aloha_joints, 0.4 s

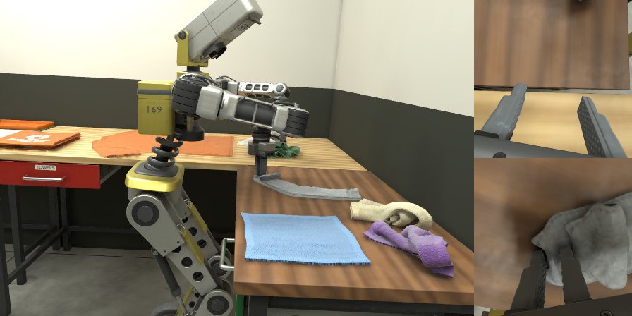R joints 78 -4 -97 100 76 -91 76, 287 85 814, 4 -8 -100, 50 -86 9, 16. L joints 82 79 -82 108 116 -83 -75, 368 291 919, -10 -46 -88, -98 22 0, 55. Torso joints 353. Base. Camera 134 -1266 1184, 5 97 -22, 100 -4 5
[1.431, 1.371, -1.426, 1.885, 2.016, -1.448, -1.310, 0.50, 1.370, -0.075, -1.695, 1.754, 1.334, -1.589, 1.322, 0.15, 0.353, 0.000, 0.000, 0.000]

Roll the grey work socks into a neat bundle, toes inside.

[1.431, 1.370, -1.426, 1.883, 2.017, -1.449, -1.309, 0.50, 1.385, -0.100, -1.720, 1.737, 1.331, -1.629, 1.334, 0.05, 0.353, 0.000, 0.000, 0.000]
